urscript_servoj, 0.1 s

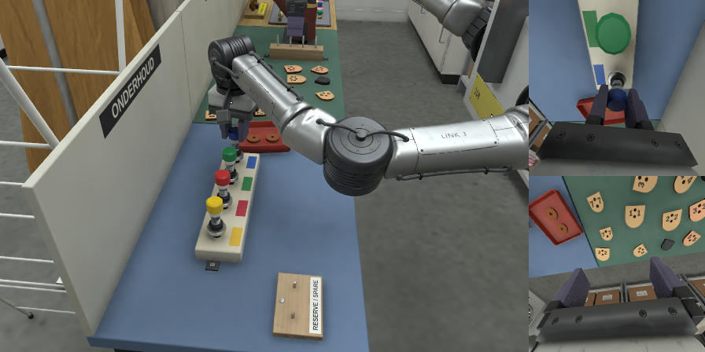R joints 112 43 -93 96 -73 100 -126, 529 -227 242, 0 0 -100, 0 -100 0, 94. L joints 84 18 -71 68 78 -104 126, 640 103 110, 0 0 -100, 98 -22 0, 28. Torso joints 185. Camera 496 900 608, 8 -79 -61, -99 -10 1
servoj([1.9465, 0.7497, -1.6230, 1.6680, -1.2759, 1.7455, -2.2041]) # right
rq_move(0) # right
servoj([1.4585, 0.3061, -1.2323, 1.1894, 1.3554, -1.8118, 2.1923]) # left
rq_move(178) # left
set_torso([0.185])

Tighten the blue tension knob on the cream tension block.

servoj([1.4663, 0.3088, -1.2471, 1.1898, 1.3664, -1.8045, 1.6882]) # left
rq_move(255) # left
